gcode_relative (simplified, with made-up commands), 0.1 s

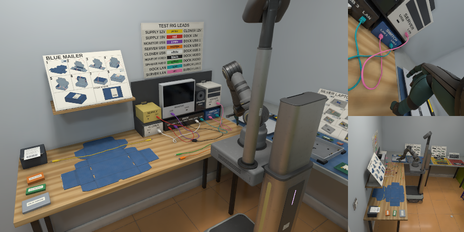R 406 -236 79, 9 -29 -95, 79 -56 25, 45, tips 13 0 101, 13 79 102, 6 36 62. Base. Camera -641 873 753, 80 -45 -40, -50 -87 -1

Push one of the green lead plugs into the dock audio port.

G91 G1 X-8.9 Y-5.5 Z0.2 A-1.8 B2.3 C2.9 S45.4
